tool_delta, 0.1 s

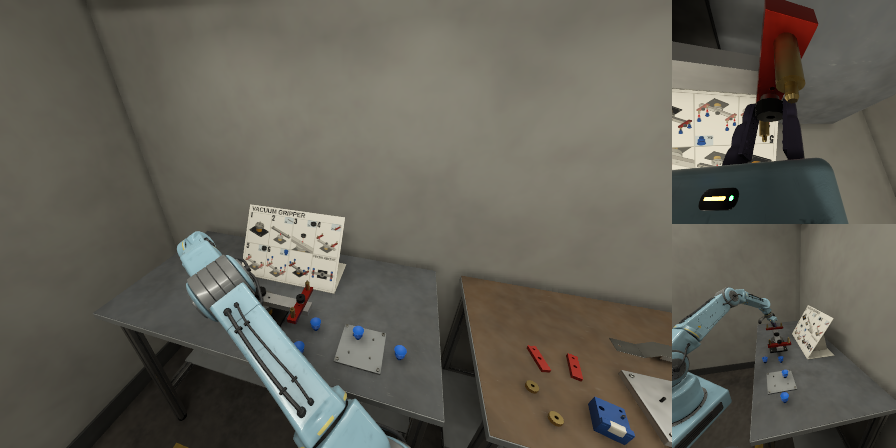R -414 617 687, -7 93 36, -98 0 -19, 28. Base. Camera 747, 0 50 87, 100 0 0

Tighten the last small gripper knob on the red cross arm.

R496500503515499536472 B500500500
